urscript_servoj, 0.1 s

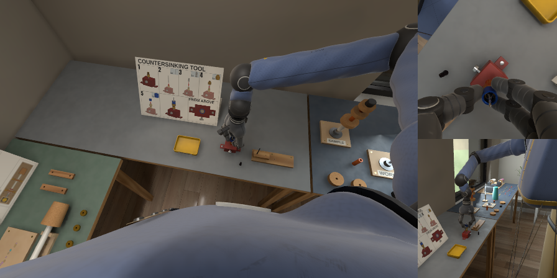R joints 72 38 -106 120 -74 -25 147, 528 -148 97, 0 0 -100, 92 40 0, 9, tips 0 -17 176, 15 14 177, -15 15 178. Torso joints 919. Camera 120 -12 915, 46 -3 -89, -7 -100 0
servoj([1.2645, 0.6666, -1.8422, 2.0939, -1.2894, -0.4405, 2.5633])
rq_move(240)
set_thumb([0.000, -0.017, 0.176])
set_index([0.015, 0.014, 0.177])
set_middle([-0.015, 0.015, 0.178])
set_torso([0.919])

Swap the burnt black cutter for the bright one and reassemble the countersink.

servoj([1.2710, 0.6615, -1.8522, 2.0913, -1.2805, -0.4362, 2.8524])
rq_move(255)
set_thumb([0.000, -0.015, 0.176])
set_index([0.015, 0.013, 0.177])
set_middle([-0.015, 0.013, 0.178])
